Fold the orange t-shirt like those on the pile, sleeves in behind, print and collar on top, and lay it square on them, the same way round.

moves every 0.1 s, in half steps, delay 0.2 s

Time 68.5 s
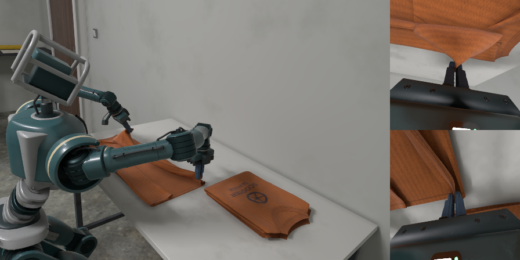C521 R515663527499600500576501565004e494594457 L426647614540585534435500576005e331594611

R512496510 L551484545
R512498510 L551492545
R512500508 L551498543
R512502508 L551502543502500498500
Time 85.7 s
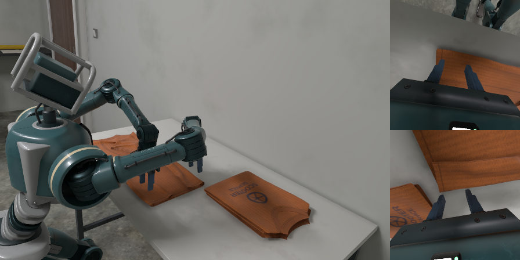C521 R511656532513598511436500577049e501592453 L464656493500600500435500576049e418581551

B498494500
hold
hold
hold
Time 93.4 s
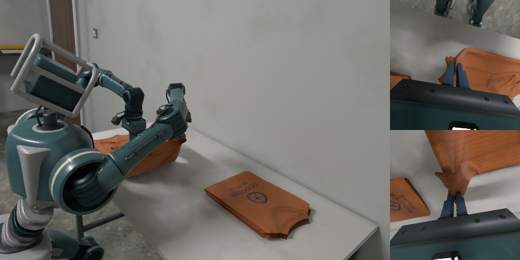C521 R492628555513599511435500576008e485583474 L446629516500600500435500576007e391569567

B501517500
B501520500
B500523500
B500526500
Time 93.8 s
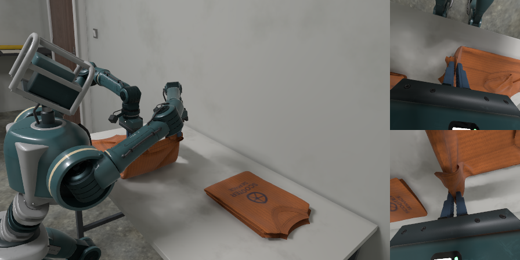C521 R488628559513599511435500576008e482583478 L442629521500600500435500576007e388569571

L500498500 B501529500
B501531500
B500533500
B500535500
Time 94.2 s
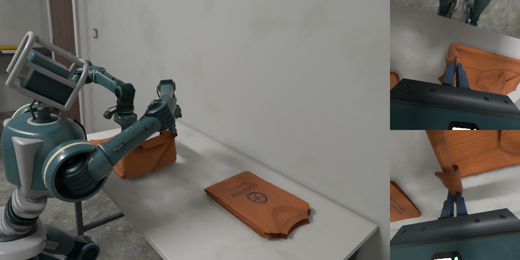C521 R480629569513599511435500576008e474583487 L435628530500600500435500576007e381569580

B501536500
B501536500
R500500500 B501537500
B501537499
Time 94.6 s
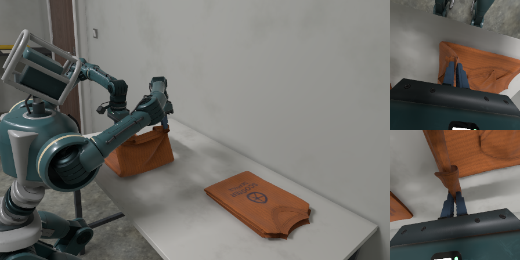C521 R470629581513599511435500576008e464583499 L425628542500600500435500576007e371569592

B501537499
B500537500
B500536500
B501534500
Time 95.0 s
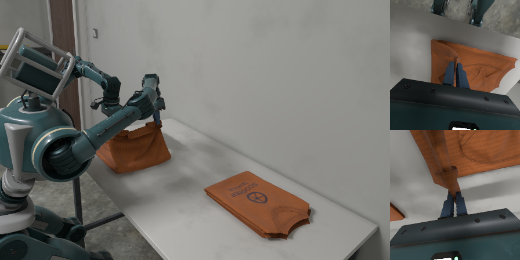C521 R460629593513599511435500576008e454583512 L414628555500600500435500576007e361569605

B501531500
B500529500
B500528500
B501525500
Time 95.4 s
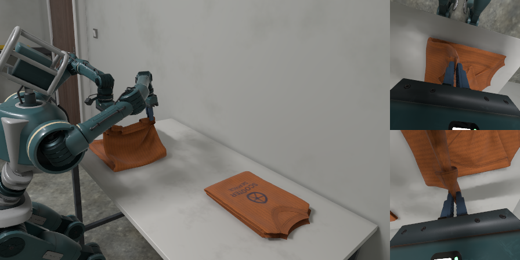C521 R449629606513599511435500576008e442583526 L404628568500600500435500576007e349569619

B501522500
B500518500
B500514500
B500510500
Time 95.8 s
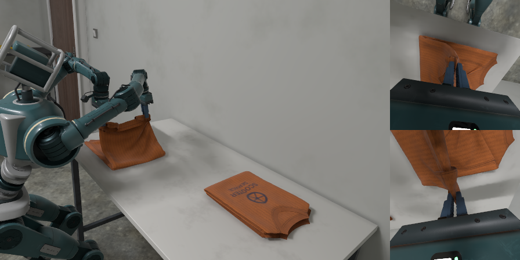C521 R443629613513599511435500576008e437583532 L398628575500600500435500576007e344569625

B500507500
B500504500
hold
hold
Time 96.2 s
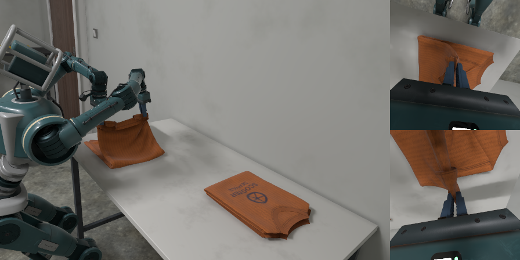C521 R440628617513599511435500576008e434583536 L395628578501600500435500576007e341569629

hold
hold
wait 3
R495508507 L495508505
R490518512500500498500 L490518512498500498500
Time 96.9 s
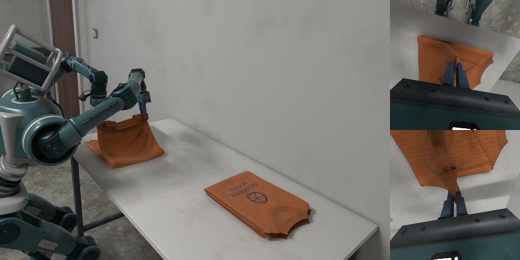C521 R441628616513599511435500576008e434583536 L395628578500600500435500576007e341569629

R485524517499500496500 L487524517
R483526520 L485526519498500498500
R483530520499498496500 L483530520498500498500
R484534521 L482532522498500498500
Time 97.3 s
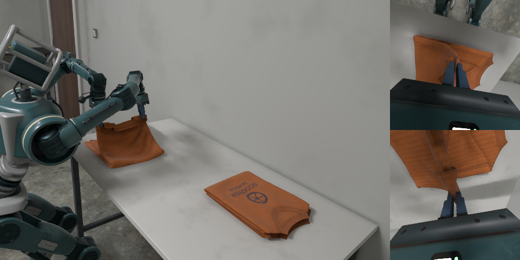C521 R438633620515598510435502576008e431585540 L393633581502600499435502576007e337572633

R482536522499500496500 L482536522498500498500
R484536521499500494500 L482538522498500498500
R484538521 L482538522498500498500
R482540522499500496500 L482540522498500498500
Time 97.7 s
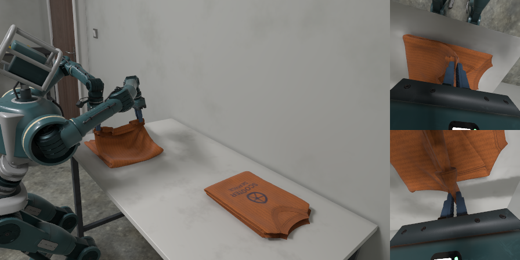C521 R434641625518598510435505576008e428589545 L389641586503600497435504576007e333577638

R484540521 L483540520495500497500e477520517
R483540520499500496500 L485540519
R485540519 L485538517498500498500
R487538517498498498500 L485538515498500498500
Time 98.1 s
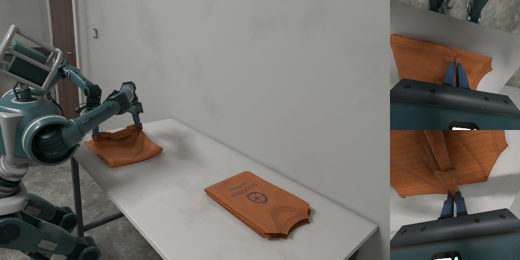C521 R431649629520597509435507576008e425592548 L385649590505600494435507576007e329581642

R489536514497498496500 L489536514498500498500
R489532514 L490532514498500498500
R490528512500500498500 L490528512498500498500
R494524509500500498500 L491522508
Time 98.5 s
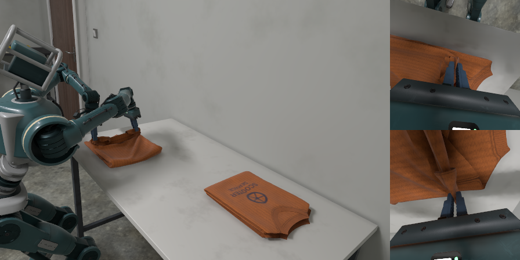C521 R428658632523597507435509575008e420598553 L382658594506600493436509576007e325586645

R495514505 L495514505
L500504502
hold
hold
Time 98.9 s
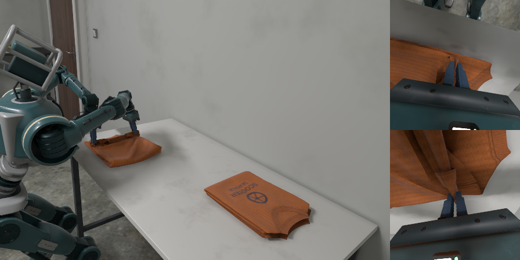C521 R426662634524597507435510576008e417601555 L381662595506599492436510576007e322589647

hold
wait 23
R502500498502500502507 L502500500502500502508
R502500498505500503522 L504500499505500503523
R503498495505500503500 L504500497505500503500
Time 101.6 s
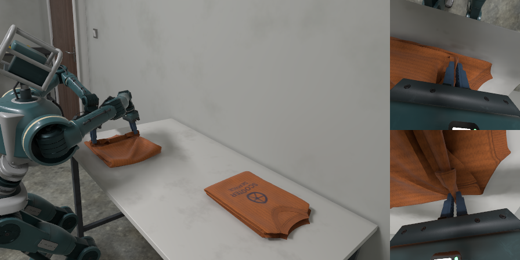C521 R426662634523597508435509576014e418601555 L381662595506600493435509576013e323589647

R501498496505500503522 L504500497505500503523
R501500496507500503500 L504500497505500503500
R503500495507500503514 L506500497505500503514
R503500495507500503500 L506500497505500505500
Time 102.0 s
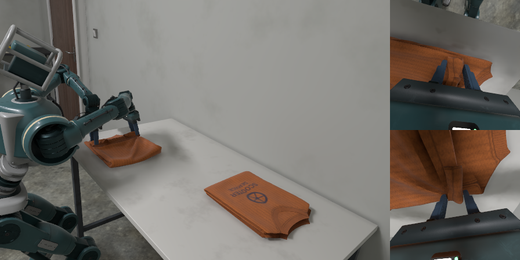C521 R427661633521597511435505576043e421600553 L382662595504600496435505576043e326588646

R501502496507500505508 L504502497507500505508
R503504493507500505500 L504506499507500505500
R501506494507500505507 L506508499507500507507
R501508496507500505500 L506508497507500507500
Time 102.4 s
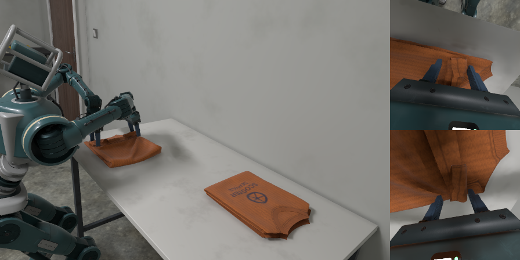C521 R427662632518597517435499576060e426599550 L383662594500600500435500576061e330586644

R503508493507500505500 L506508497505500505500e522492488
hold
R500502500 L500502500502500500500
R498502500500500500500
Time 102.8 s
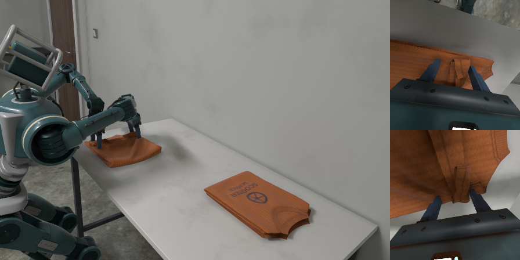C521 R428663630515596522435493576067e431599545 L384664594495600505435493576068e336585641

hold
hold
hold
hold
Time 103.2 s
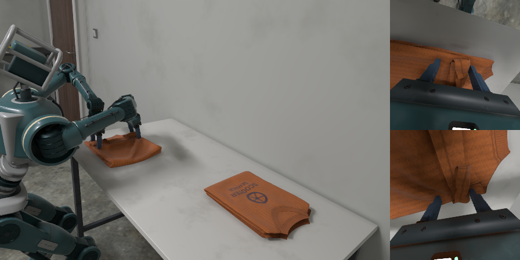C521 R428663631515596522435493576067e431599545 L384664594496600505435493576068e336585641

R495500505502500500500 L497502505500500502500
R492502510504500501500 L494502509
R488502511504500501500 L492504514502500502500
R486502513506500501500 L490504514
R485502515506500501500 L489502516503500504500
R485502515506500501500 L487502519503500504500
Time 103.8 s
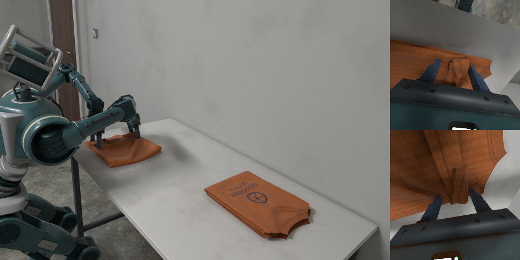C521 R426664632515596525435491576067e430599546 L383665596495600507435492576068e335585642

R485500517506500501500 L485502519502500502500
R483500518506500501497 L483500520502500502497
R483500518 L485500519505500503500
R483500520504500501500 L485500519
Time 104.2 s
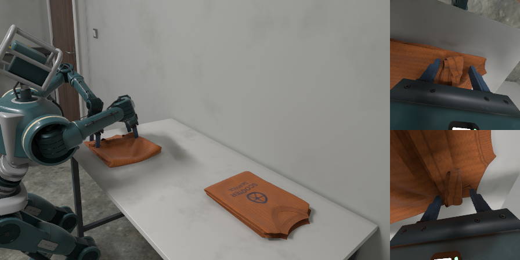C521 R423664636514595529435487575067e429600547 L380665599493599508435489576068e332586643

R483500520506502501500 L486500521502500502500
R483502518506502501500 L486500521503500504500
R485502517504500501500 L485500519
R485500517504500501497 L485500517502500502497
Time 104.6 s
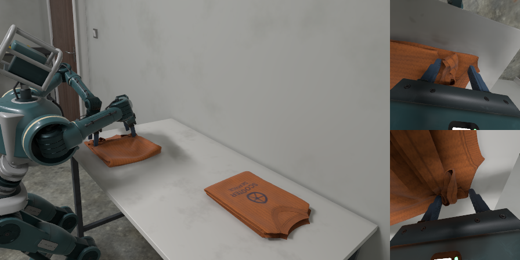C521 R419664640514594532436484575064e426601550 L377665604492599510436487575065e328586644

R485498517504500499500 L487500517502500502500
R489500514504500499500 L489500514502500502500
R490500512504500501500 L490500512502500502500
R492500510 L492500510502500502500e492492500
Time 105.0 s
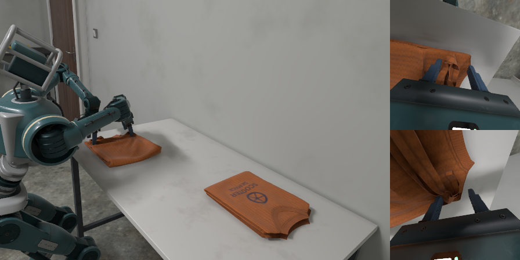C521 R415664643514593535436481575061e424602552 L373665608490599512436484575062e324586646

R495500507 L495500507
hold
L500500500
hold
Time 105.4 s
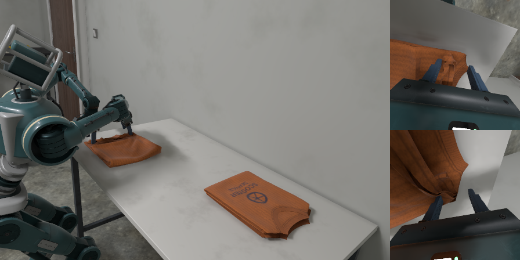C521 R413664646513592537436479574061e422603553 L372665610489599513436483575062e322586646

hold
R496500503502500500497 L496500503500500500497
R493500507504500501494 L493500507502500502493
R492500510505500503500 L492502512
R492502510507500503495 L492502512502500502495
R488502511507500503500 L488500512503500504500
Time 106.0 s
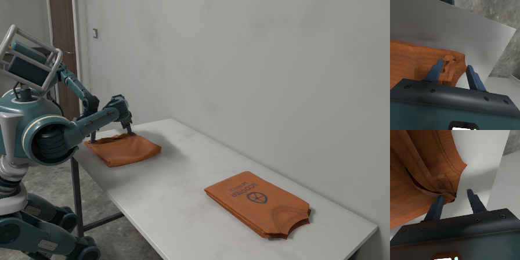C521 R413664646513592538436478574055e422603553 L371665611488598514436482575055e321586646

R488502512507500503496 L489500514503500504496
R489500514507502503500 L489500514502500502500
R488500512507502503496 L489500514502500502497
R488500512507500503500 L488500512502500502500
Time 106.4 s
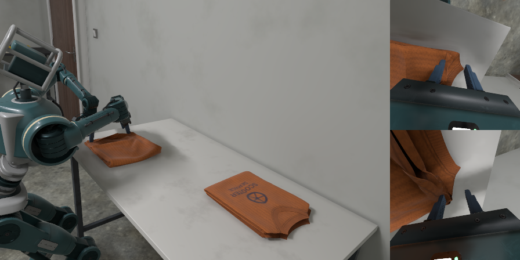C521 R410664649511590543437472573046e421604554 L368665614486598516437479574046e318586647

R490500510507500503500 L490500512503500504497
R492500510505500503500 L492500512503500504500
R493500507505500503500 L494498509502500502500
hold
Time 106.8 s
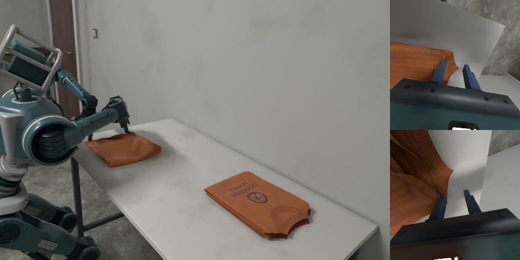C521 R408664651509588547438468572042e421604554 L366665616485597517437477574040e316586647

R500500502500500500497
R500500500500500500500
R500500500
hold
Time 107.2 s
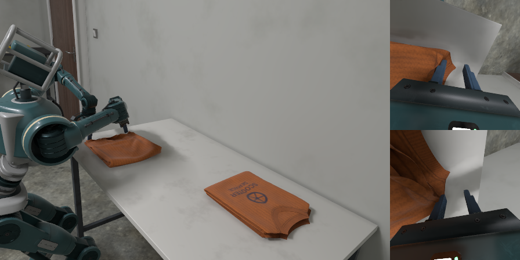C521 R407664652508587548439466572039e421605554 L365665617484597518437476574040e316586647

hold
hold
R500490502498500500500 L498494502
R498480502 L497486505
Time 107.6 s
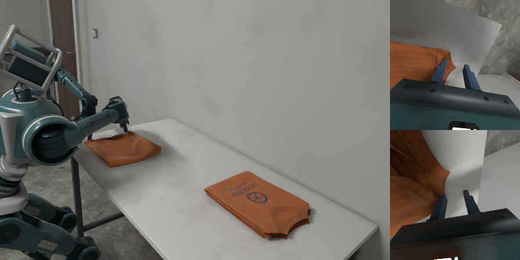C521 R407664652508587548439466571039e421605554 L365665617484597518437476574040e316586647

R498476502498500498500 L497482505
R500476502496500499500 L496482503
R500476502496498499500 L498484502
R500474500 L500486502
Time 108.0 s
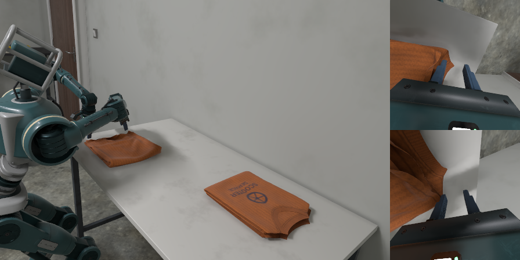C521 R407659653508588546439468572039e419603555 L365661618484597518437476574040e313585647

R507472493496500501500 L500486502
R517470480494500501503 L502488502
R528468464494498501500e530466474 L504488501
R539466450494498501500e543460461 L506488501
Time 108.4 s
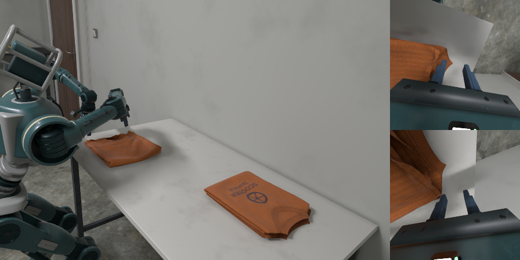C521 R408654652508589544438470573040e419601555 L365659619484597518437476574040e312584647

R549464438494500501500e555468449 L510488498
R555466428492500502500 L514490497
R559470423492498502500 L520490496
R558474422494498501500 L523492493e525486491
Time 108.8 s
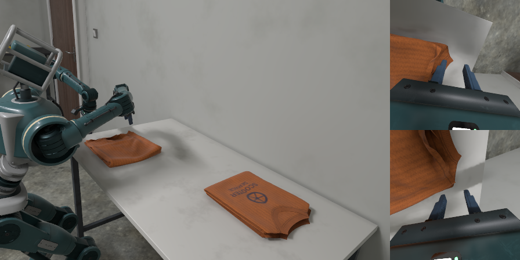C521 R419645638507591540438473573042e431592543 L367656618484597518437476574040e313583646

R555482426494498501500 L525494493
R551490429492500502503 L528496497
R549494429494500501500 L530500498
R549496425496500501500 L534502497
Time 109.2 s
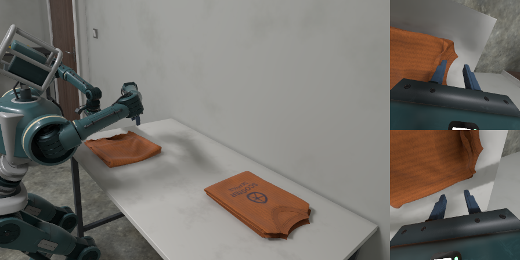C521 R431641621506593536437476574045e443589528 L372654617484597518437476574040e319581644

R547498426496500501500 L540502498
R546498424 L547502499
R544498424496500501500e523496428 L547502501
R539498429496500501503e516496436 L547504501502500500500
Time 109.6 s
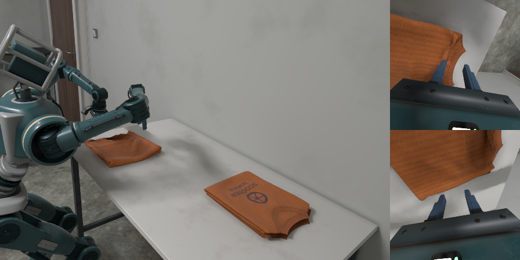C521 R441640607506594534437477574045e449588517 L380654617484597518437476574040e325581643

R531498439496498501500e512500445 L543504502
R526500446496498501500 L541506502
R520500455496500501500 L539510503
R515500460 L537514503
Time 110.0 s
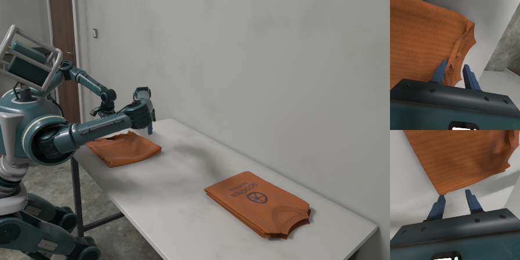C521 R450640591505595532436478574048e454588499 L391655618484597518437475574040e336582640

R513500463 L531518504
R514500465 L525518505
R512500467 L513520506
R510500468 L505522505e506504499
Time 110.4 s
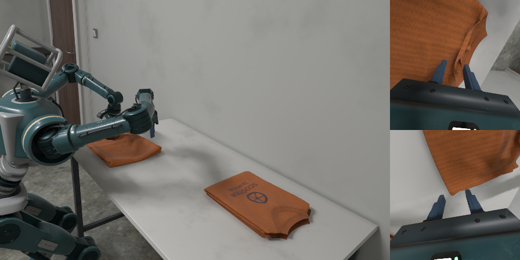C521 R453640582505595531436479574048e455589491 L398659619484597518437476574040e342585638

R510502468498500502500 L501522506
R510502468 L499520506
R508502468 L495516507
R508502470 L494508509
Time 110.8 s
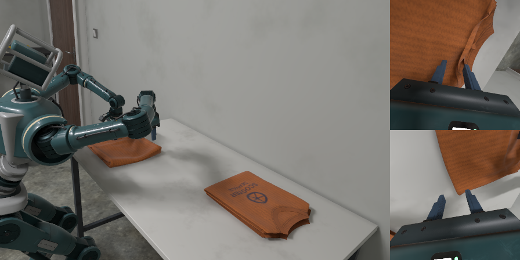C521 R456640575504595531437479574048e456591484 L399664620484597518437476574040e343587639

R508502470 L492504512
R507502472 L489502514
R505502475498500500500 L485500517
R503502475498500500503 L484500521
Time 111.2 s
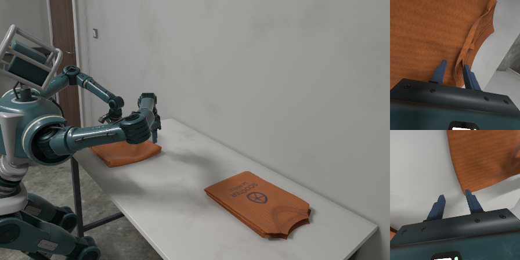C521 R458640569504595531437479574048e455593477 L397665622484597519437476574040e340588640

R503502475 L484500521
R504504477 L483500520
R500504480 L483500520
R500504480498500502500 L483500520
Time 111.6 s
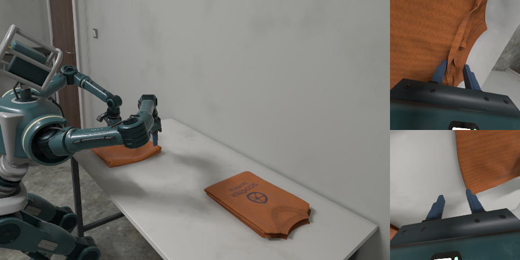C521 R458641563504595530437479574051e455594472 L393665627484597519437476574040e336588642

R498504480 L483500518
R497504482 L485500519
R495504485 L485500519e481496506
R495506487 L483500520e480494504
